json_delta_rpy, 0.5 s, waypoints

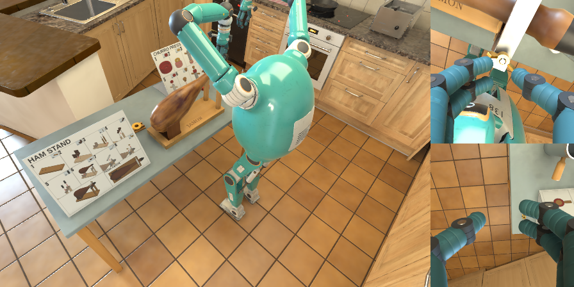R 517 -419 1142, 3 2 -100, 2 100 2, 34, tips 0 -26 145, 12 25 147, -12 25 147. L 313 3 1141, -1 0 -100, 32 -95 0, 18, tips 0 18 145, 12 -17 146, -12 -17 146. Base. Camera -448 884 1788, 44 -50 -75, -72 -69 5

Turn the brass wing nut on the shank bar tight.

{"right": {"position": {"x": -0.5, "y": -0.2, "z": -0.6}, "thumb": {"thumb_x": 0.0, "thumb_y": -0.9, "thumb_z": -0.1}, "index": {"index_x": 0.0, "index_y": 0.1, "index_z": -0.1}, "middle": {"middle_x": 0.0, "middle_y": 0.1, "middle_z": -0.1}}, "left": {"position": {"x": 1.2, "y": -3.0, "z": -18.5}, "rotation": {"roll": 0.6, "pitch": -0.2, "yaw": 31.7}, "thumb": {"thumb_x": 0.0, "thumb_y": 0.0, "thumb_z": -0.1}, "index": {"index_x": 0.0, "index_y": -0.1, "index_z": -0.1}, "middle": {"middle_x": 0.0, "middle_y": -0.1, "middle_z": 0.0}}, "base": {"forward": -0.2, "left": 0.2, "turn_left": 0.0}}
